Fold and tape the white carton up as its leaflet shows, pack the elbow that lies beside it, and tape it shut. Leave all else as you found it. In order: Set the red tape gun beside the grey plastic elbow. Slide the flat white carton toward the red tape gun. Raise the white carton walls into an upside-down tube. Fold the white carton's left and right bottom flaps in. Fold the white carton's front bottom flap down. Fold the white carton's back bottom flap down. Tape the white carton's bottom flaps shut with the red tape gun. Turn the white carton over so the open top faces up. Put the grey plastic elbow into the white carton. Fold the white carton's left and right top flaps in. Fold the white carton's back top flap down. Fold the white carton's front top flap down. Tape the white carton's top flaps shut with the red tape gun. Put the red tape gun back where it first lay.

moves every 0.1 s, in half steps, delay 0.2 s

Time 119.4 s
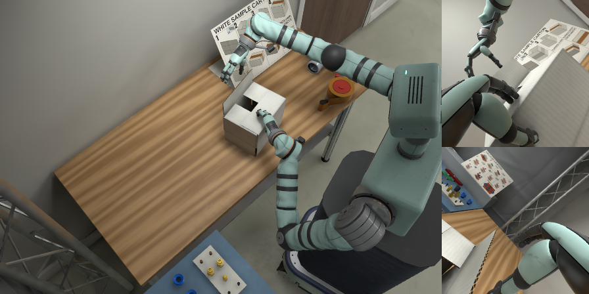C560 R504786488475593472437462432078t513490603i517580605m504582605e592761486 L532813455476583550536556425056t513495605i518427605m504425605e549819348

R505526497i500495500m500495500 Lm500514499
R505524495t500505500i500495500m500495500
R514514490t500503500i500495500m500495500 Li499500500
R525504482t500503500i500495500m500495500e540534528
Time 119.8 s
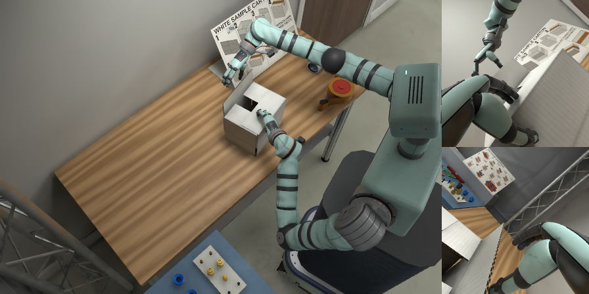C560 R504792488475593472437463432065t513497605i517574605m504576605e593765486 L532813455476583550536556425056t513495605i518427605m503426605e549819348

R532502477t500504500i500495500m500495500e546534531
R534506475i500495500m500495500e543532523
R532510475t501503500i500495500m500495500
R530516476t503503500i500495500m500495500 Li501500500
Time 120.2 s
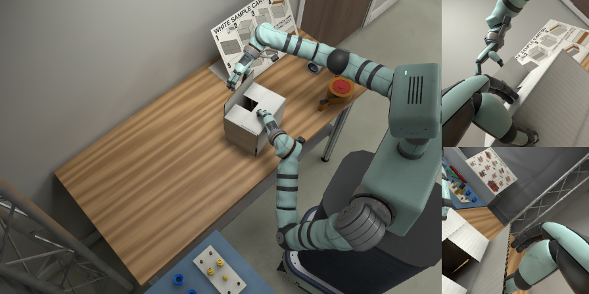C560 R509794485474593473437463432055t512502605i517568605m504569605e600772491 L533813455476583550535556425056t513495605i517427605m504426605e549820348

R527524480t505503500i500495500m500495500
R523530481t507504501i500495500m500495500 Lt499498500m499509500
R517534482t509504501i500495500m500495500 Li500499500m499508501
R512538486t510505501i500495500m500495500 Lm499507501
